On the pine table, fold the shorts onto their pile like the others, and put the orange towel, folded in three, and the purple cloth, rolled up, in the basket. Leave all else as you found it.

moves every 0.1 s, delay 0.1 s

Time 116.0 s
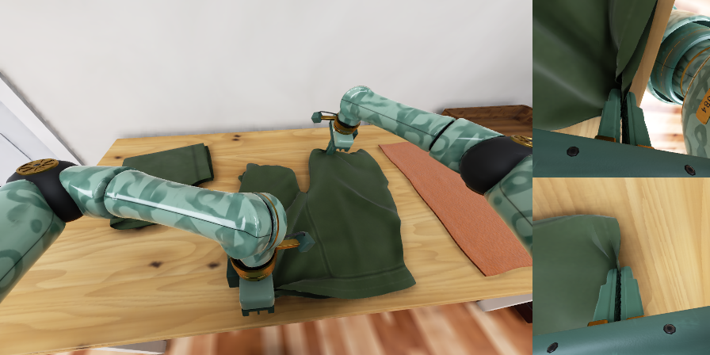C546 R557609384498596529505471596003e590551302 L495611273502598481509481402004e424555295 E494546

R500503498496500500500
R500507496492500499500
R500510496490500499500
R501510496491500499522
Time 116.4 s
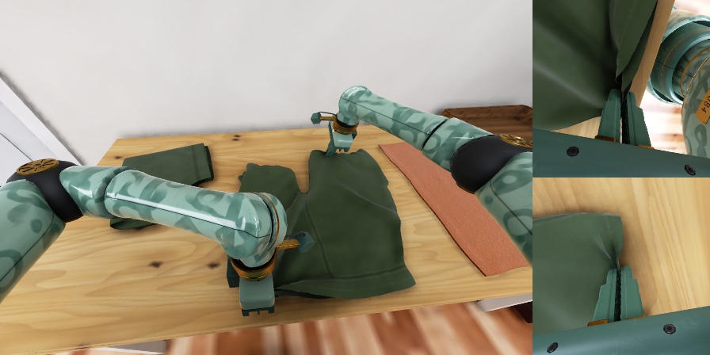C546 R557611383498598522504478598003e587552303 L495611273502598481509481402004e424555295 E494546

R500506497494500499500
R500501498
hold
R501499499501500500525
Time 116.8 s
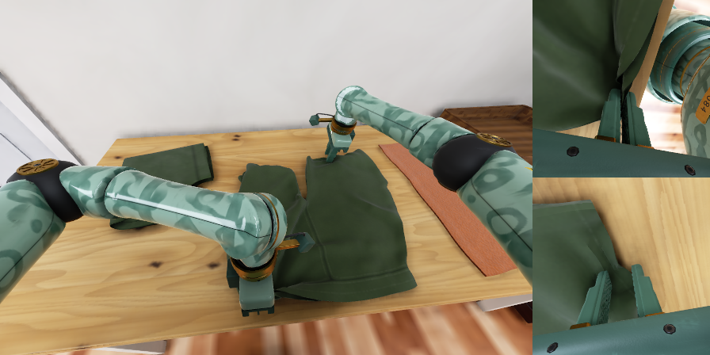C546 R557613382499599515504485599025e581552305 L495611273502598480509480402004e424555295 E494546

hold
R500499500500500500500
R499499500
hold
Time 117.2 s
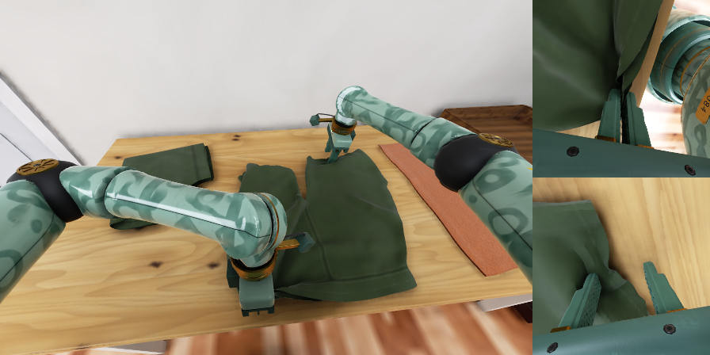C546 R557613382499599515504485599050e581552305 L495611273502598480509480402004e424555295 E494546

hold
hold
R500491499501502500500
R500483499502504501500
R501478499502504501500
